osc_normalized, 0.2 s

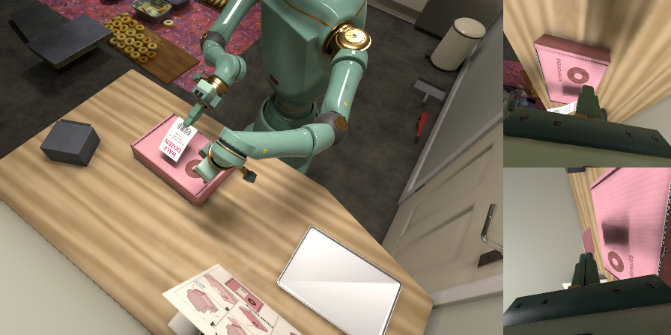R 612 150 163, 87 28 -41, -38 -13 -91, 0. L 647 316 161, 13 -41 -90, 95 31 -1, 0. Base. Camera 830 704 873, -35 -39 -85, -83 55 8

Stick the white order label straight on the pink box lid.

[-0.001, 0.001, -0.002, 0.000, 0.000, 0.000, 1.00, 0.000, 0.000, 0.000, 0.000, 0.000, 0.000, 1.00, 0.000, 0.000, 0.000]
